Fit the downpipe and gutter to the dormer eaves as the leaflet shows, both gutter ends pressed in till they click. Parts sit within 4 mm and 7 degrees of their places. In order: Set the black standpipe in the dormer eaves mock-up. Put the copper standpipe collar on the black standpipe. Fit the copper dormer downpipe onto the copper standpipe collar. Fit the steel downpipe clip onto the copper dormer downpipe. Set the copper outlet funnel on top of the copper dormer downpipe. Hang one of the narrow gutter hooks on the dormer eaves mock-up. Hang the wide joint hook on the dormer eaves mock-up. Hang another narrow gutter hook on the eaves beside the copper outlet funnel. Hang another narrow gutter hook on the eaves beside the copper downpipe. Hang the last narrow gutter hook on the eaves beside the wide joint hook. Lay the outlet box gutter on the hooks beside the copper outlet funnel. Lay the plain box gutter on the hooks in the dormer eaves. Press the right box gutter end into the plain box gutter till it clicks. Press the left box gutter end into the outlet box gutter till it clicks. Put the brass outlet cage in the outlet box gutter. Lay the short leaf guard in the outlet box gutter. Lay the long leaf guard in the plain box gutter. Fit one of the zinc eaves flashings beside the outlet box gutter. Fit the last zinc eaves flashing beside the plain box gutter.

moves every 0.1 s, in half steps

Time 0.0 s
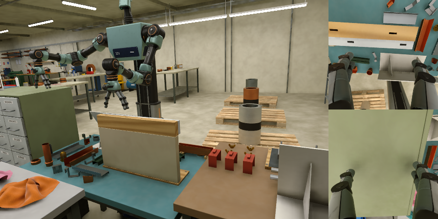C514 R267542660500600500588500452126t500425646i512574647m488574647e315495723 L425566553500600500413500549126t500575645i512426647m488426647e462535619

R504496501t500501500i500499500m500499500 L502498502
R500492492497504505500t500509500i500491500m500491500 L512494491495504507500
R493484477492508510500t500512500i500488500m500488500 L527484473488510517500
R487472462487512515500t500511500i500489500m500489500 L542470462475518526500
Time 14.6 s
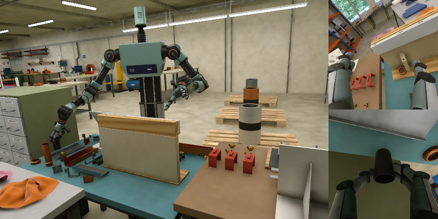C514 R300632614454588511476499403037t500473645i512527646m488528646e354560680 L511565544471539413428552547126t500575645i512426647m488426647e566559663

R502478502
hold
hold
hold
R502476482493502505500
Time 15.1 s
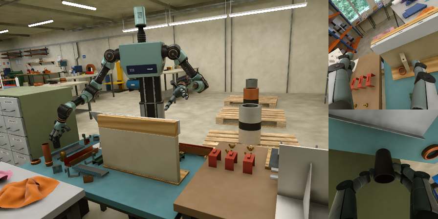C514 R300631614455588511476499403037t500473645i512527646m488528646e353559680 L511565544471539413428552547126t500575645i512426647m488426647e566559663

R504452464485504510500
R509430443480506512500
R516420431482508512500
R521416422480506512500
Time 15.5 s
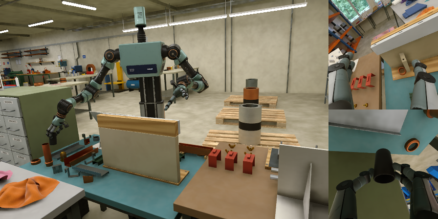C514 R300620605449586503473488404037t500473645i512527646m488528646e353559678 L511565544471539413428552547126t500575645i512426647m488426647e566559663

R524418420478502514500
R524418420476498513500
R526422420476494511500
R524424418475494511500
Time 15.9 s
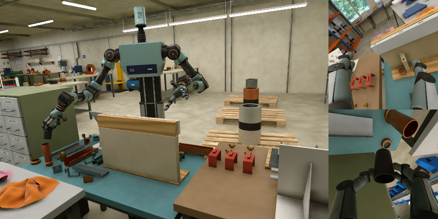C514 R306602586441580489475469408037t500473645i512527646m488528646e357561670 L511565544471539413428552547126t500575645i512426647m488426647e566559663

R520430416475494511500
R519432408473496511500
R517434405475500509500
R515438405479502508500
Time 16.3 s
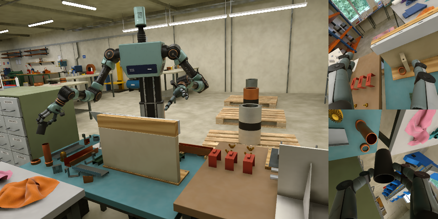C514 R309588566436572473480451415037t500473645i512527646m488528646e363562658 L511565544471539413428552547126t500575645i512426647m488426647e566559663

R517440405483504506500
R521442410485504504500
R524444414488504503500
R522454436492502503500
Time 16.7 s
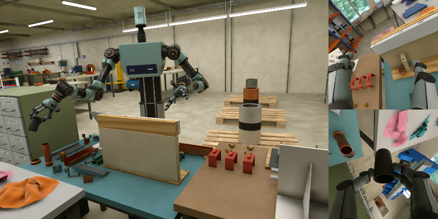C514 R313576547433568468479442421037t500473645i512527646m488528646e371557640 L511565544471539413428552547126t500575645i512426647m488426647e566559663

R520464454494500503500
R513476475496500502500
R508484485
R503490494
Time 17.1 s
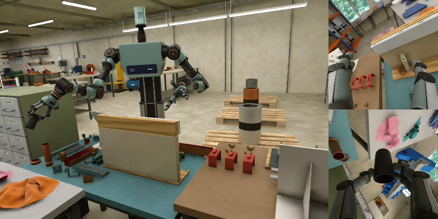C514 R316571539433566467479440423037t500473645i512527646m488528646e374554634 L511565544471539413428552547126t500575645i512426647m488426647e566559663

R502494498
hold
hold
hold
B501505503
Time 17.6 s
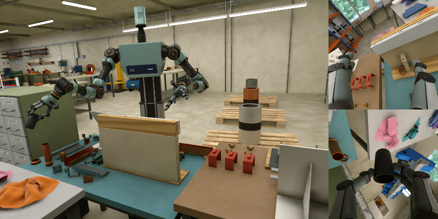C514 R316571539433566467479440423037t500473645i512527646m488528646e375554633 L511565544471539413428552547126t500575645i512426647m488426647e566559663

B504514507
B507524513
B509534518
B511543523
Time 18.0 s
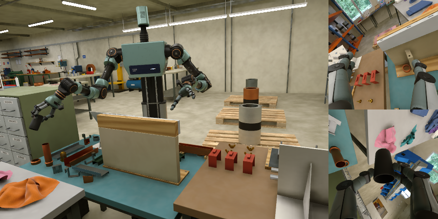C514 R329571531434566464481440423037t500473645i512527646m488528646e385554626 L523564542474539412427552544126t500575645i512426647m488426647e575559663

B514552527
B515558531
B516562533
B517567536
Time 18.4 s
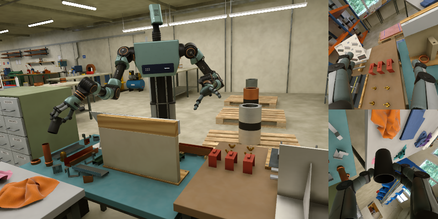C514 R365571510437566459488440421037t500473645i512527646m488528646e412554611 L558565538481539410423552538126t500575645i512426647m488426647e599559663

B517569537
B517570538
B517567536
B517566535
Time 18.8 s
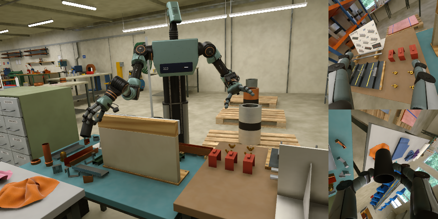C514 R413571489442566452497440420037t500473645i512527646m488528646e448554594 L601565538491539408420551530126t500575645i512426647m488426647e628559667

B516562533
Rt500524492m500479493 B514557531
B512548527
B511543523
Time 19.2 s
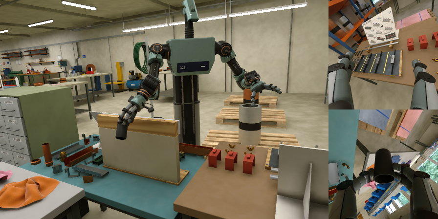C514 R454571476446566447504440420037t500473645i512527646m488528646e479554584 L637565541499539408417551522126t500575645i512426647m488426647e652559672

B509533518
B506523512
B504512507
hold
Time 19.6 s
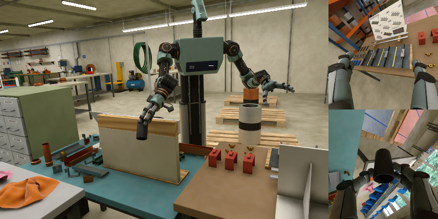C514 R473570472448566445507440421037t500473645i512527646m488528646e493554580 L653565544503539408416551519126t500575645i512426647m488426647e662559675

hold
hold
hold
hold
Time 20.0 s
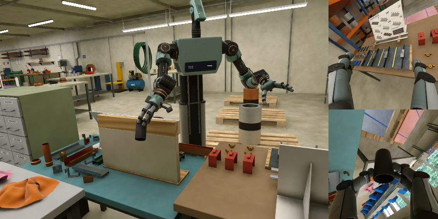C514 R471571471449566445507440421037t500473645i512527646m488528646e493554580 L651564544503539408417552519126t500575645i512426647m488426647e662559675

R524490501499498497500
R543486500500498496500
R568478499501498494500
R585472501499496493500
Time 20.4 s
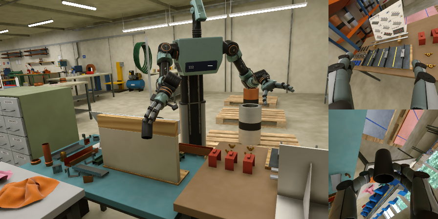C514 R477569471450567445507440421037t500473645i512527646m488528646e498553579 L652565544503539408416552519126t500575645i512426647m488426647e662559675

R604464504500494491500
R612464510503494490500
R618470516506494492500
R615484521511496497500
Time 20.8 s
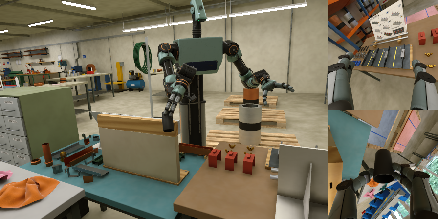C514 R499563472457571444506440420037t500473645i512527646m488528646e513551577 L652565544503539408416552519126t500575645i512426647m488426647e662559675

R607514528519496503500
R594544535528496507500
R570576543531496509500
R544588545529498504500
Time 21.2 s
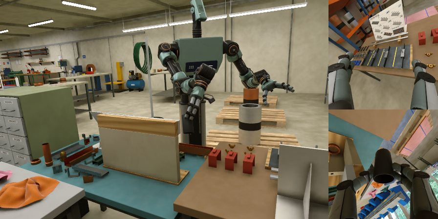C514 R522571479456578456510456411037t500473645i512527646m488528646e527547578 L652565544503539408416551519126t500575645i512426647m488426647e662559675

R537598551529500492500
R535592554527502482500
R521592565525504481500
R500590570523504487500
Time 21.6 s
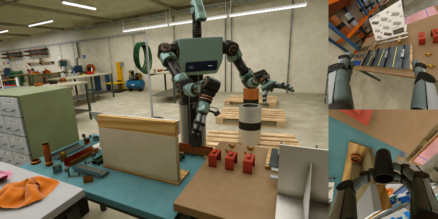C514 R529592491462589473507474404037t500473645i512527646m488528646e528550582 L652565544503539408416551519126t500575645i512426647m488426647e662559675

R475584570519504498500
R456578563515500510500
R447574560515498519500
R443568558514496521500
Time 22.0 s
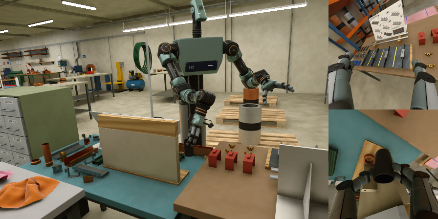C514 R522609504458589485507487401037t500473645i512527646m488528646e524558590 L652565544503539408416551519126t500575645i512426647m488426647e662559675

R440564559515494523500
R435564561514492525500
R437556548513494523500
R441548532510494516500
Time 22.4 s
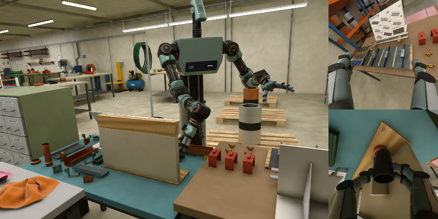C514 R510621515445583491512497401037t500473645i512527646m488528646e520563597 L652565544503539408416551519126t500575645i512426647m488426647e662559675

R455534513506498510500
R470522498
R488508494500500500500
hold
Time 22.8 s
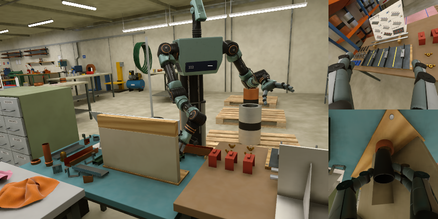C514 R502628516440580493514502401037t500473645i512527646m488528646e517563596 L652565544503539408416551519126t500575645i512426647m488426647e662559675

hold
R498496504
hold
hold
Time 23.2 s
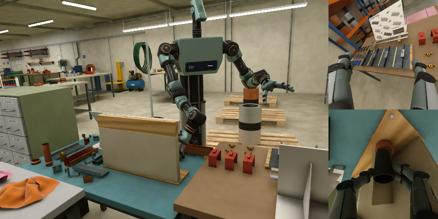C514 R502628516440580493514502401037t500473645i512527646m488528646e517564596 L652565544503539408416552519126t500575645i512426647m488426647e662559675

hold
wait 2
R497502496
R495510493501498498500
R495512493
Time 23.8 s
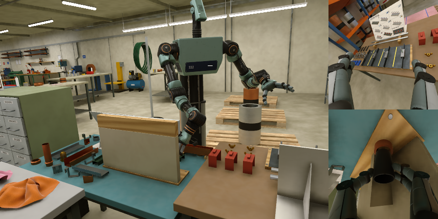C514 R501630515441580493514502401037t500473645i512527646m488528646e517563594 L652565544503539408416551519126t500575645i512426647m488426647e662559675

R498510499
R502504501
R505502503
R504500502499500497500
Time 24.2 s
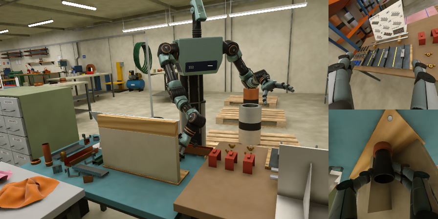C514 R502632515441580493515502401037t500473645i512527646m488528646e517562593 L652565544503539408416551519126t500575645i512426647m488426647e662559675

R499500502500500496500
R495500502500500491500
R493498501499500488500
R493500501499500488500
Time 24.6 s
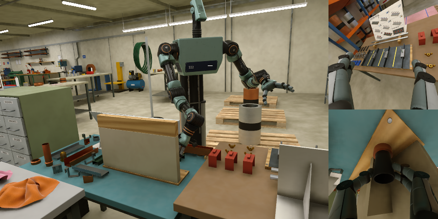C514 R501632515445583493515502401037t500473645i512526646m488528646e515563594 L652565544503539408416551519126t500575645i512426647m488426647e662559675

R493500501500500491500
R495500502499500493500
R495500502499500493500
hold
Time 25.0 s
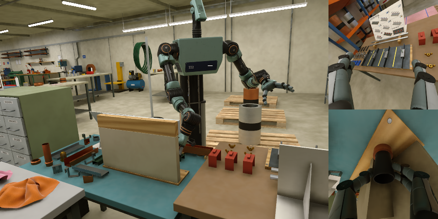C514 R500633515450586493515501401037t500473645i512526646m488528646e512564595 L652565544503539408416551519126t500575645i512426647m488426647e662559675

hold
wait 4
R497498501
hold
hold
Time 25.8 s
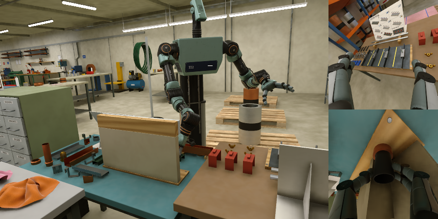C514 R500633515451587493515500401037t500472645i512526646m488528646e512564595 L652565544503539408416551519126t500575645i512426647m488426647e662559675

hold
R497500501500500496500
R495504502499500493500
R493506501498500490500
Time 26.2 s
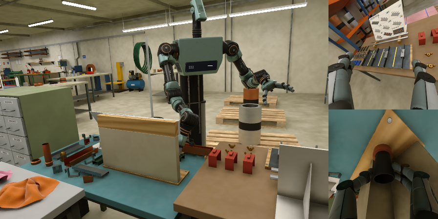C514 R499634515454588493515500401037t500472645i512526646m488528646e511564595 L652565544503539408416551519126t500575645i512426647m488426647e662559675

R493508501500500491500
R495508502
R497508501499500497500
R499508502
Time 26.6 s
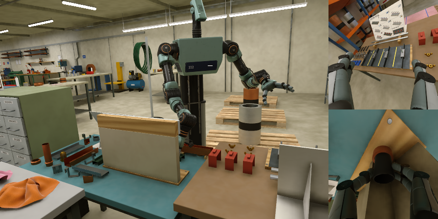C514 R499636515457590493515500401037t500472645i512526646m488528646e509565595 L652565544503539408416552519126t500575645i512426647m488426647e662559675

R499506502
hold
R499500502
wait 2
Rt500513497i500490498m500490498
Rt500501500i500499500m500499500
Rt500499500i500501500m500501500
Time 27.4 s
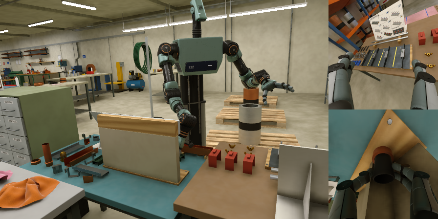C514 R499637515457590493515499401039t500471646i512527646m488528646e509564595 L652565544503539408416551519126t500575645i512426647m488426647e662559675

R497502501t500498500i500503500m500503500
Rt500497500i500504500m500504500
Rt500492500i500509500m500508500
Rt500490500i500509500
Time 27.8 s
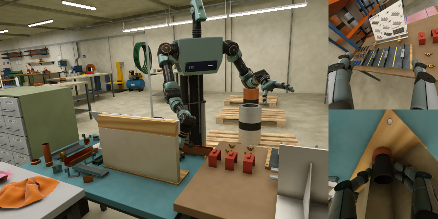C514 R499637515457590493515499401046t500468646i512531646m488532646e509564595 L652565544503539408416551519126t500575645i512426647m488426647e662559675

Rt500493500
Rm500503500
hold
R504488505
R515472510
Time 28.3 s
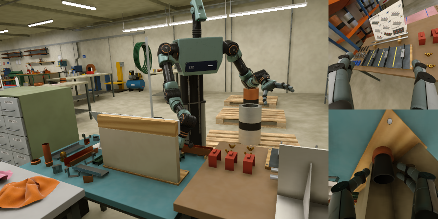C514 R499636515457590493515499401059t500461646i512538646m488538646e509565595 L652565544503539408416551519126t500575645i512426647m488426647e662559675

R524458515
R527452518
R524458515
R517470511
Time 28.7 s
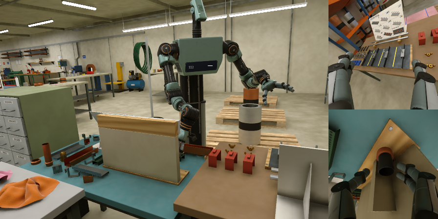C514 R504628518457590493515499401059t500461646i512538646m488538646e512566600 L652565544503539408416551519126t500575645i512426647m488426647e662559675

R508482506
hold
hold
hold
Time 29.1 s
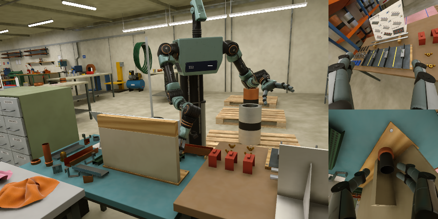C514 R505626518457590493515499401059t500461646i512538646m488538646e513567600 L652565544503539408416551519126t500575645i512426647m488426647e662559675

R515484497500502491500t500492500i500508500m500509500
R536466491498506481500t500491500i500509500
R554446487497510471500
R565434486498510465500m500504500
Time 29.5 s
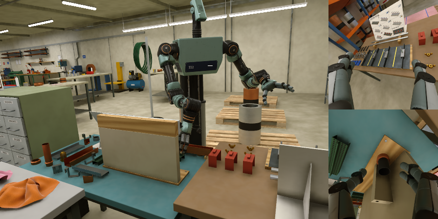C514 R514618516470595493510496401075t500453646i512546646m488546646e514566599 L652565544503539408416551519126t500575645i512426647m488426647e662559675

R573420486499508459500
R571410485498504456500
R558402483494494454500
R543396473488486453500
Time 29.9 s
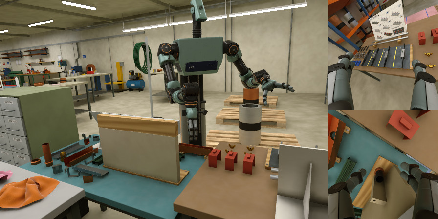C514 R529599512501600490509490401077t500452646i512547646m488547647e514563594 L652565544503539408416551519126t500575645i512426647m488426647e662559675

R511402452480480460500
R482410430474478471500
R469412421472482481500
R470410422474490489500
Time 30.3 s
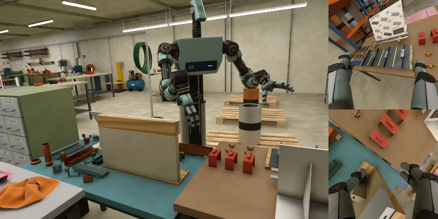C514 R527580498522594475518471406077t500452646i512547646m488547647e503559586 L652565544503539408416552519126t500575645i512426647m488426647e662559675

R475404426478498495500
R474406433482504500500
R461410435486510506500
R442422439488516514500
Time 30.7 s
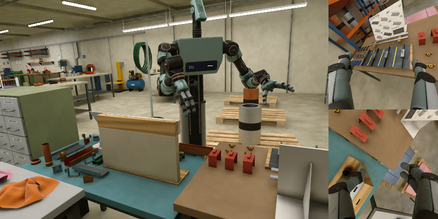C514 R520562483519591463515460410077t500452646i512547646m488547647e499549575 L652565544503539408416551519126t500575645i512426647m488426647e662559675

R416454450494522524500
R394486461497524532500
R386514477500524536500
R382530489501522537500
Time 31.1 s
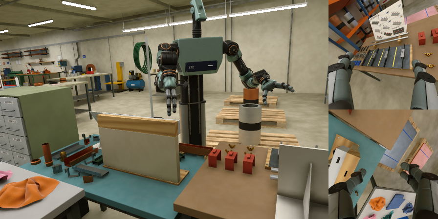C514 R498560475493592461509461408077t500452646i512547646m488547647e496542569 L652565544503539408416552519126t500575645i512426647m488426647e662559675

R383538500503518538500
R382540507505516539500
R387538514507514539500
R390536518507512539500
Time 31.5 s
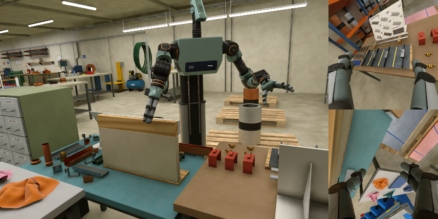C514 R473568476464587467509468406077t500452646i512547646m488547647e491543571 L652565544503539408416552519126t500575645i512426647m488426647e662559675

R405530519507508535500
R426520518506506528500
R450510515504504518500
R469506511503502511500
